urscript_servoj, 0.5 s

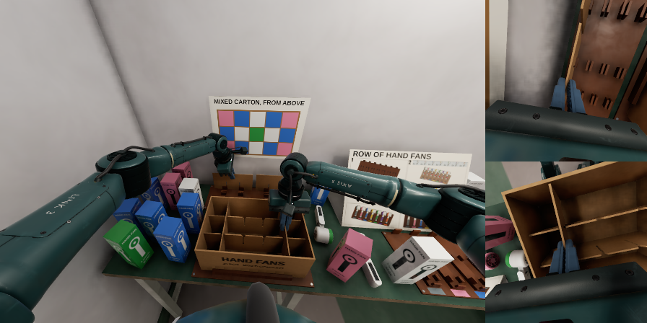R joints 74 29 -85 95 -93 93 -115, 418 -97 114, -20 0 -98, -1 100 0, 2. L joints 80 12 -97 41 94 -59 -62, 667 102 92, 24 -21 -95, -97 -1 -25, 6. Torso joints 419. Base. Head 5 36. Camera 117 8 576, 80 7 -59, 9 -100 0
servoj([1.2943, 0.5098, -1.4915, 1.6654, -1.6280, 1.6205, -2.0024]) # right
rq_move(250) # right
servoj([1.4046, 0.2076, -1.6858, 0.7206, 1.6400, -1.0315, -1.0861]) # left
rq_move(240) # left
set_torso([0.419])
set_base([0.000, 0.000, 0.0000])
set_head([0.0874, 0.6298])

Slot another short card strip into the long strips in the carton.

servoj([1.2609, 0.5036, -1.5120, 1.6433, -1.6619, 1.5842, -2.0185]) # right
rq_move(255) # right
servoj([1.4056, 0.2150, -1.6893, 0.7362, 1.6313, -1.0187, -1.0793]) # left
rq_move(255) # left
